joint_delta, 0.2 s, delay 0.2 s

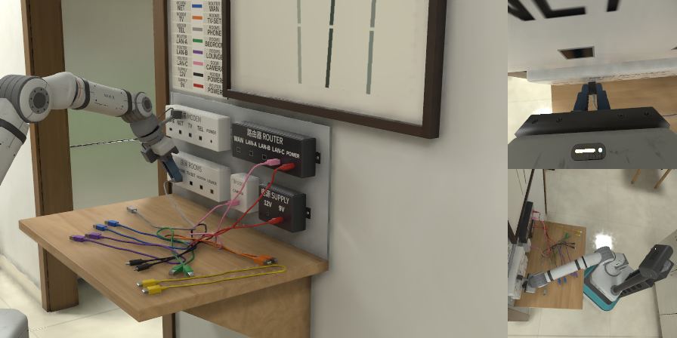R joints -63 33 73 -16 48 33, 429 618 86, 39 30 -87, 62 -78 0, 14. Torso joints 264. Base. Camera 754 -1305 564, -6 97 -23, 100 6 0

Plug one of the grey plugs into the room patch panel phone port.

R500498504499497501515 B500500500
